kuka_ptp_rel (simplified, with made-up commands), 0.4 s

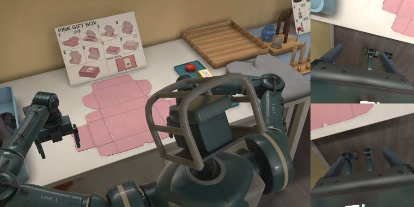R joints 98 39 -85 114 -81 96 -105, 396 -128 901, 0 0 -100, 0 -100 0, 110. L joints 123 62 -109 101 107 -98 37, 436 330 962, 0 0 -100, 0 -100 0, 110. Torso joints 263. Base. Camera -464 311 1823, 73 -27 -63, -38 -92 -4

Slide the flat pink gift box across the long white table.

R: PTP_REL {A1 -5.41, A2 6.76, A3 0.90, A4 4.40, A5 -3.56, A6 -9.52, A7 4.37}
R: GRIP(68.5)
L: PTP_REL {A1 -3.97, A2 -5.66, A3 1.03, A4 1.45, A5 -3.90, A6 8.43, A7 6.41}
L: GRIP(90.0)
SET_base({forward 0.4, left -0.3, turn_left 0.02})
